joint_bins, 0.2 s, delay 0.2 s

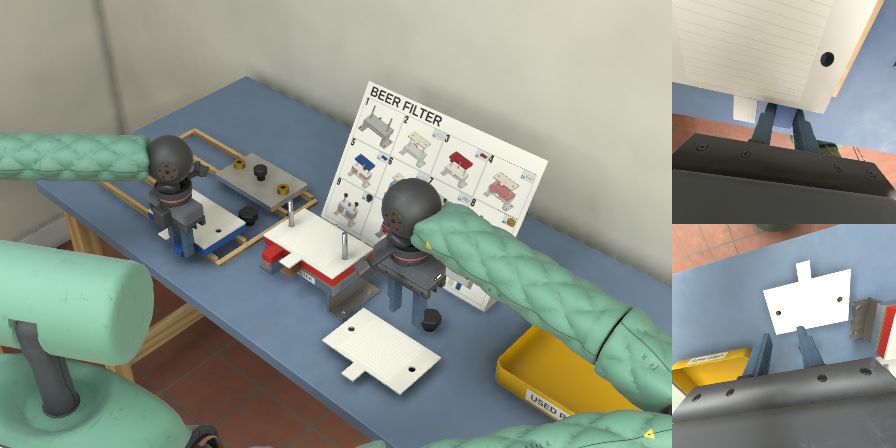R joints 116 70 -98 135 -72 96 -90, 520 -304 154, 0 0 -100, 42 91 0, 36. L joints 103 50 -101 118 96 -85 42, 674 188 36, 0 0 -100, -42 -91 0, 25. Torso joints 464. Camera -460 -528 1145, 73 26 -63, 32 -95 -1

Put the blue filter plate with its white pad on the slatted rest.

128 128 128 128 128 128 128 82 127 128 128 128 128 128 128 33 129
